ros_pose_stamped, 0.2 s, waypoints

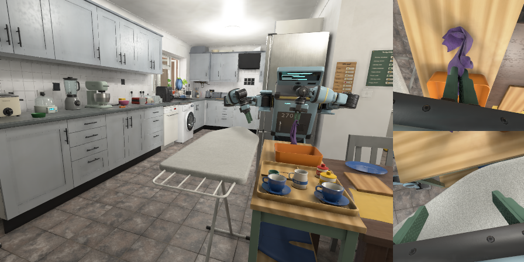R 499 -325 981, 0 39 -92, 100 0 0, 110. L 502 -17 996, 18 -9 -98, 18 98 -5, 5. Base. Camera 2060 -177 1207, -92 -34 -20, -35 94 3
right_pose: {position: {x: 0.4987, y: -0.3247, z: 0.9811}, orientation: {x: -0.692, y: -0.693, z: -0.142, w: 0.141}}
right_gripper: {position: 0.1100}
left_pose: {position: {x: 0.5023, y: -0.0172, z: 0.9960}, orientation: {x: 0.086, y: 0.991, z: -0.035, w: 0.094}}
left_gripper: {position: 0.0046}
base: {forward: 0.0000, left: 0.0000, turn_left: 0.000}

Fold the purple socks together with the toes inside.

right_pose: {position: {x: 0.4987, y: -0.3246, z: 0.9813}, orientation: {x: -0.692, y: -0.693, z: -0.142, w: 0.141}}
left_pose: {position: {x: 0.4824, y: -0.0064, z: 0.9738}, orientation: {x: -0.039, y: 0.995, z: -0.045, w: 0.085}}
left_gripper: {position: 0.0000}
base: {forward: -0.0001, left: -0.0002, turn_left: 0.000}
